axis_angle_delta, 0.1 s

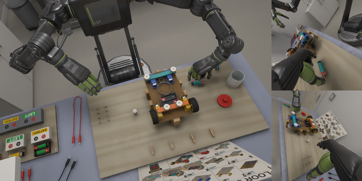R 491 -137 1060, 0 0 -100, 71 70 0, 96, tips 15 -12 123, 21 106 124, 4 106 125, -13 107 122, -28 104 102. L 530 365 884, 23 -5 -97, 21 98 0, 54, tips 15 0 124, 15 -94 125, 6 -43 74, -10 -40 66, -22 -39 59. Base. Camera 930 26 1712, -46 2 -89, 26 96 -11

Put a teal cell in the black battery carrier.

right position: 0.0 0.0 0.0; rotation: 0.36 -0.91 0.20 0.1; thumb: 0.0 0.0 0.0; index: 0.0 0.0 0.0; middle: 0.0 0.0 0.0; little: 0.0 0.0 0.0
left position: 0.1 0.0 -0.2; gripper: 5.4; thumb: 0.0 0.0 0.0; index: 0.0 0.0 0.0; middle: 0.0 0.0 0.0; ring: 0.0 0.0 0.0; little: 0.1 0.0 -0.1
base: 0.0 0.0 0.0
